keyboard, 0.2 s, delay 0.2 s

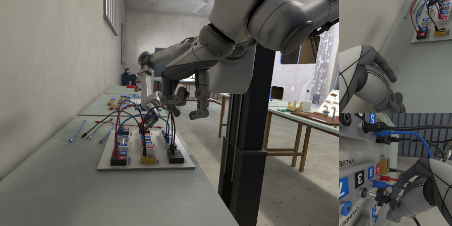R -127 294 1059, -64 57 -52, 58 -10 -81, 0, tips 18 43 124, 23 56 124, 7 49 68, -11 47 60. L 36 97 449, 0 100 0, 80 0 -59, 12, tips 16 -31 122, 18 -71 123, 6 -47 80, -11 -44 71. Base. Camera 400, 1 20 98, 100 -5 0

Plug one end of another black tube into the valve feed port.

R> thumb -1 -3 3 index -1 3 2 middle 0 0 -1
